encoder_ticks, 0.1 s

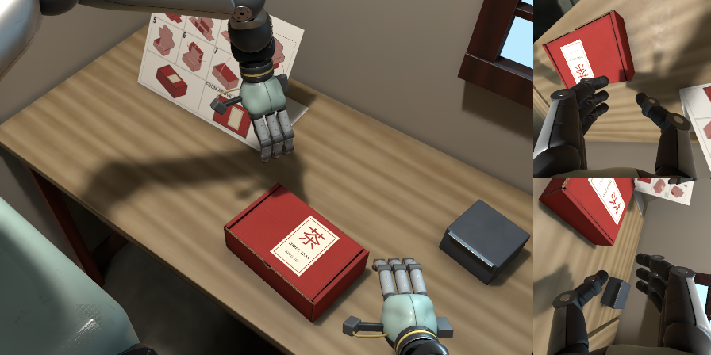R joints -10 64 -10 124 -27 -9 57, 517 -220 178, 65 58 -49, 37 33 87, 40, tips 0 -30 145, 23 28 146, 0 28 147, -23 28 146. L joints 100 23 -113 72 -67 29 27, 611 118 197, -11 -26 -96, 40 87 -28, 40, tips 0 29 145, 23 -28 147, 0 -28 147, -23 -28 147. Torso joints 821. Base. Camera 66 -349 990, 47 41 -78, 65 -76 -1
1930,2777,1929,3456,1746,1944,2697,40,0,-30,145,23,28,146,0,28,147,-23,28,146,3185,2313,764,2869,1289,2377,2356,40,0,29,145,23,-28,147,0,-28,147,-23,-28,147,821,0,0,2048

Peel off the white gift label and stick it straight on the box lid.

done
